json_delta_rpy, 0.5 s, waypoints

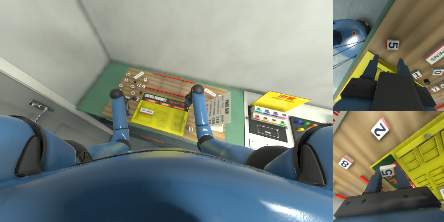R 531 -152 895, 9 10 -99, -75 66 0, 39. L 472 313 885, 0 -1 -100, 98 22 0, 54. Base. Camera 93 2 1668, 44 1 -90, 3 -100 0

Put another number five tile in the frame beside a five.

{"right": {"position": {"x": -52.7, "y": 43.1, "z": -17.8}, "rotation": {"roll": 1.7, "pitch": -1.8, "yaw": 26.3}, "grip": 0.32}, "left": {"position": {"x": -4.4, "y": 35.8, "z": 0.2}, "rotation": {"roll": 0.2, "pitch": 0.0, "yaw": 7.2}}, "base": {"forward": -0.1, "left": -0.1, "turn_left": 0.0}}
